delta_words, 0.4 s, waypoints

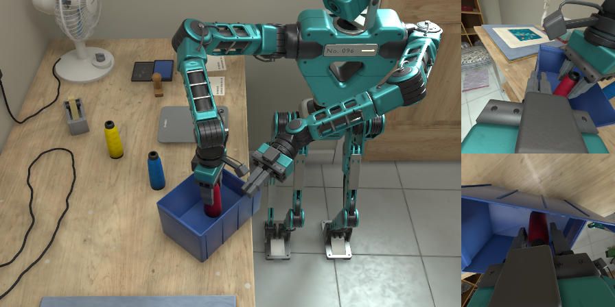R -50 987 815, 0 100 0, 34 0 94, 49. L 43 944 784, -64 24 -73, -75 0 66, 7. Camera 1075, 0 72 69, 100 0 0

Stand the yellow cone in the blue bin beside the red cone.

R up 5 tipaway 0 open 10 L right 0 tipaway 0 close 7
